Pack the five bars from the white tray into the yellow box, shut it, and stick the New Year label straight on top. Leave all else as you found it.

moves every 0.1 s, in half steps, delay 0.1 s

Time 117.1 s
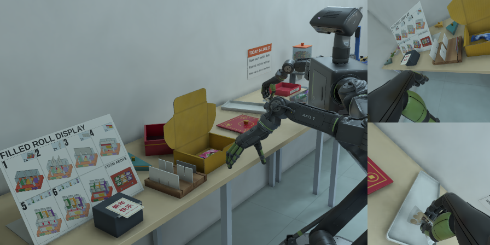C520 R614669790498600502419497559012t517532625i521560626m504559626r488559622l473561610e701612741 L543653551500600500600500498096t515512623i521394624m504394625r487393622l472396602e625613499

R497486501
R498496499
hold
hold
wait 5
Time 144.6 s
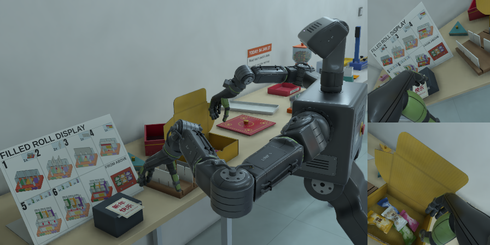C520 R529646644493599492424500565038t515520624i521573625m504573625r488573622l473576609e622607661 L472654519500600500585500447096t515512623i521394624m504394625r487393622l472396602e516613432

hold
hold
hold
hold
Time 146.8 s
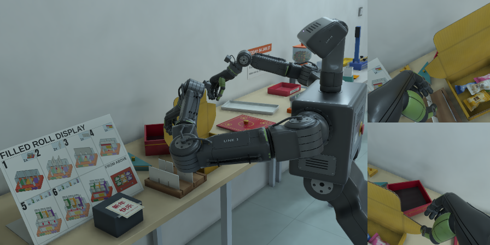C520 R528634682476593472424500565022t515528624i521565626m504565625r488566622l472568609e630608662 L490638601514598515576499435022t515472624i521436625m504434625r488434622l473432610e495619507

L421480553517500488500t500502500i500499500m500499500
L406482534519500487500t500504502m500500501e505486527
L422486518516498490500t499506502i500496501e505492513
L450490507511498496500
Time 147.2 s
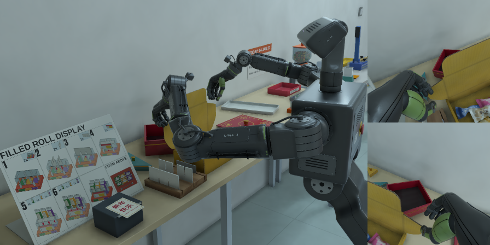C520 R527634681476593472424500565022t515528624i521565626m504565625r488566622l472568609e630608662 L475634614523594525576499435021t515471624i521436625m504434625r488434622l473432610e497617514

L478496500505500498500
L493496497
hold
hold
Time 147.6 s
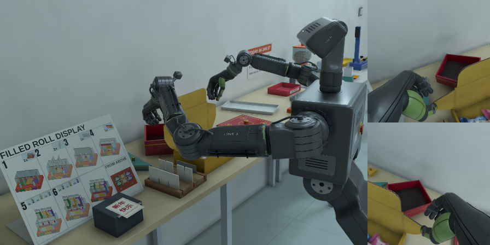C520 R528634682476593472424500565022t515528624i521565626m504565625r488566622l472568609e631608662 L471634615525593528576500435022t515472625i521435625m504434626r488434622l473432610e497617514

hold
hold
R498496495 L500498496
hold
R498496495
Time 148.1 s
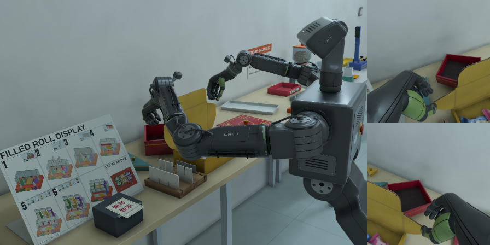C520 R527634681476593472424500565022t515528624i521565626m504565625r488566622l472568609e630608662 L471634615525593528576500435022t515472625i521435625m504434626r488434622l473432610e497617514

R500496496
Re499494497
hold
R502500496 L503500499
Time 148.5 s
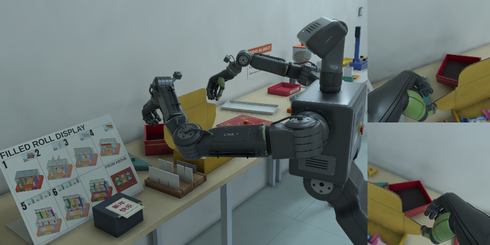C520 R527634681476593472424500565022t515528624i521565626m504565625r488566622l472568609e630607662 L470634615525593528576500435022t515472625i521435625m504434626r488434622l473432610e497617514

R500510491 L509510504
R498522486 L514524511500502500500
R493534481500502500500 L517536515
R491536482 L514538511
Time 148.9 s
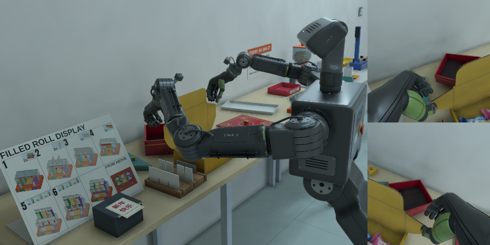C520 R527636680476593472424500565022t515528624i521565626m504565625r488566622l472568609e631608662 L472637616525593528576500434022t515472625i521435625m504434626r488434622l473432610e497619515

R494528486 L512530508
R496516489 L507516503500500500500
hold
L502500496
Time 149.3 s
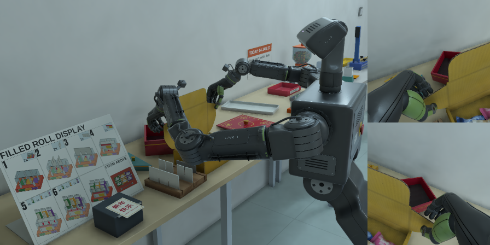C520 R525643677476593472424500566022t515528624i521565626m504565625r488566622l472568609e631610662 L474643619525593528575500434022t515472625i521435625m504434626r488434622l473432610e498622516

hold
hold
Rt500506500i500494500m500496500r500494500l500495500 Lt500494500i500504500m500506500r500505500l500505500
hold
Ri500494500m500496500r500494500l500495500 Lt500494500i500504500m500506500r500505500l500506500
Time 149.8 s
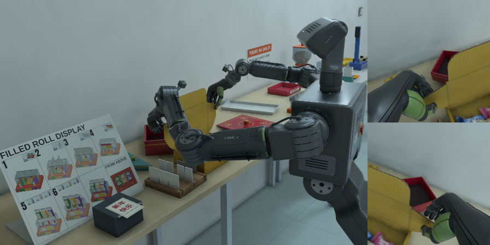C520 R525643677476593472424500566014t515532625i521561626m504562625r488562622l472564609e631610662 L474643619525593528575499434015t515468625i521438625m504439626r488438622l473436610e498622516

Rt500505500i500494500m500495500r500494500l500495500 Lt500495500i500505500m500506500r500506500l500506500
Rt500505500i500494500r500494500l500495500 Lt500495500m500506500r500505500l500506500
Rt500505500i500493500m500495500r500494500l500495500 Lt500495500i500505500m500506500r500506500l500506500
Rt500505499i500494499m500495500r500494500l500495500 Lt500495500i500505500m500506499r500506500l500506500
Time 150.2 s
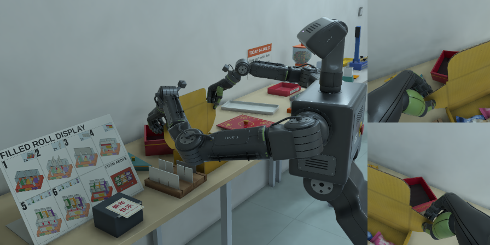C520 R525643677476593472424500566005t515537625i521555626m504558625r488556622l472559609e631610662 L474643619525593528575499434004t515463625i521442625m504445626r488443622l472442610e498622516

Rt500505500m500495500l500495500 Lt500498500i500505500m500502499r500505500
Rt500500499i500498499m500495500l500496500 Lt500500499i500505500
Rt501505498i500495498m500500499r500496499l500494500 Lt500493498i500502499m500503499r500504500l500504500
Rt501511496i499493498m500500499 Lt501487496i500503498m500504498
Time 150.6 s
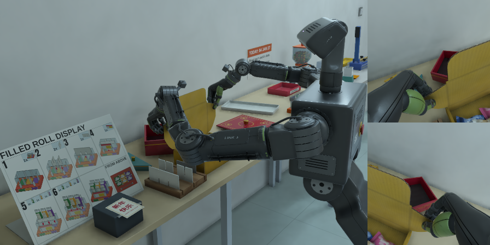C520 R525643677476593472424500566001t515537625i521553626m504553626r488551622l472554609e631610662 L474643619525593528575500434001t515462625i521447626m504446626r487449622l472447610e498622516

Rt502517494i499491497m500499498 Lt502482494i499505497m500505498
R503496495498504499500r500499500 L503498495500496500500i499506497
R505498489498516499500t501514495i499490496m500497499 L508498493499484497500m501507497
R510498483496530498500r500499500 L517498488498470495500i500507497
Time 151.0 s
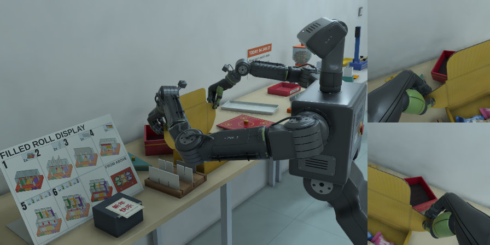C520 R525643677475593472426501568000t515540624i521553626m504554625r488548622l472550609e631610662 L475643618524593528577499436000t515459624i521446625m504446626r487451622l472450610e498622516

R515498474493546497500 L527498486497456492500r500501499
R516498468489556495500 L533498487498446490500e503494512
R513498464488558497500 L537498493499442488500
R506500461487556496500m500496498r501497499 L538498499500442487500
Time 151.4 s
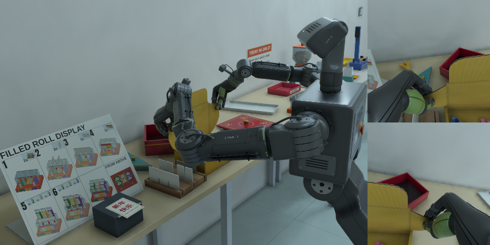C520 R529643673469592477454507589000t514540624i521552626m504555625r487549622l472549609e632609662 L479643615518592534594494466000t514459624i521447625m504446626r487450622l472450610e498622516

R499500460486556498500 L540500504501444485500
R496500458485558499500e453492500 L539500508501444485500
R495502455482558500500 L539500508502444483500t501486495i499508497m500506497
R492502456482556500500 L542502509502444481500e525488550
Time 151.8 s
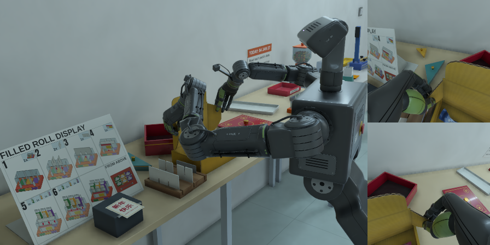C520 R529643667462591484495516599000t515540624i521553626m504554625r487548622l472549609e625608662 L485643616511591540598484508000t516459624i521444625m504447626r487452621l472450610e501622523

R493506454481554502500e445500494 L543506512502446481500e522474546
R499510455485548504500 L544510506505454485500e514472531
R510518456492532507500 L545518495509468491500t499487495e503486508
R521530457500518509500 L546530482512482499500e493508488
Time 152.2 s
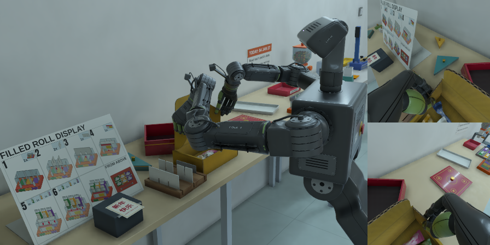C520 R530645659453588491533527591000t515539624i521555627m504553625r488546621l472549609e616608661 L493645617502588547586474545001t516459624i521441626m504445626r487452621l472450610e505617531

R529538458506508512500m500499500r500501500 L545538475513492506500e490530475
R532544462509500513500 L541544471514500509500e489540468
R531548468513498515500 L535548473514504511500e490540466
R526546473511496514500 L531544477512504512500
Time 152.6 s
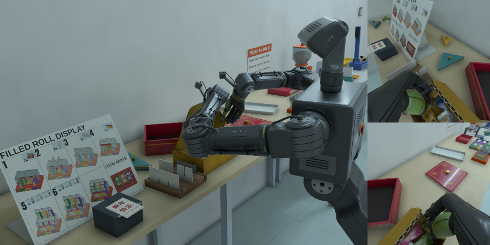C520 R535651653445584499534524591000t515539624i521555627m504554625r488547621l472549609e620611661 L500652612493584554585477546001t516459624i521441626m504445626r487452621l472450610e503622527

R518536477508496511500 L524534483511504510500
R510522485505496507500 L517520488507504503500
R505510489 L510510494504504500500
Lt498488496i500512496
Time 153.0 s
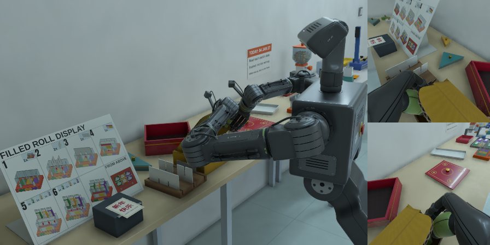C520 R539657650439579504531520593000t515540624i521555627m504554625r488547621l472549609e625615661 L503658609488579560587480544000t516459624i521441626m504446626r487452621l472450610e502628522

hold
hold
L504500502
hold
